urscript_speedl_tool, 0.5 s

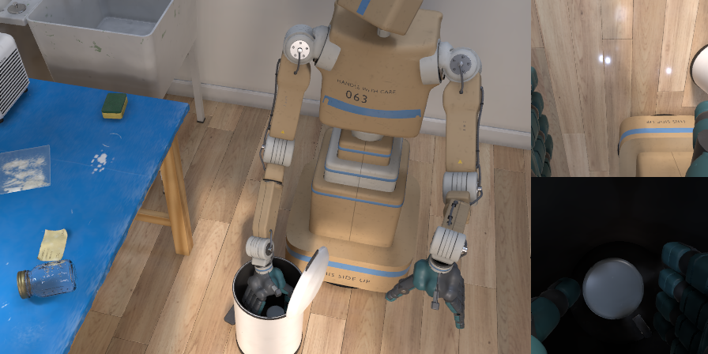R 21 1865 1095, 16 91 -37, -91 0 -41, 84, tips 0 -57 180, 43 53 183, 14 53 183, -14 53 183, -43 53 183. L 441 1463 892, 0 100 0, -97 0 23, 156, tips 0 97 180, 43 -93 183, 14 -93 183, -14 -93 183, -43 -93 183. Camera 2086, 0 73 68, 100 0 0

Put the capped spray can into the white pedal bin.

speedl(in_tool([0.056, -0.002, -0.147, 0.00, -0.01, 0.00]), a=5) # right
rq_move(120) # right
set_thumb([0.000, 0.000, 0.000]) # right
set_index([0.000, 0.000, 0.000]) # right
set_middle([0.000, 0.000, 0.000]) # right
set_ring([0.000, 0.000, 0.000]) # right
set_little([0.000, 0.000, 0.000]) # right
speedl(in_tool([0.000, 0.000, 0.000, 0.00, 0.00, 0.00]), a=5) # left
rq_move(0) # left
set_thumb([0.000, 0.000, 0.000]) # left
set_index([0.000, 0.000, 0.000]) # left
set_middle([0.000, 0.000, 0.000]) # left
set_ring([0.000, 0.000, 0.000]) # left
set_little([0.000, 0.000, 0.000]) # left
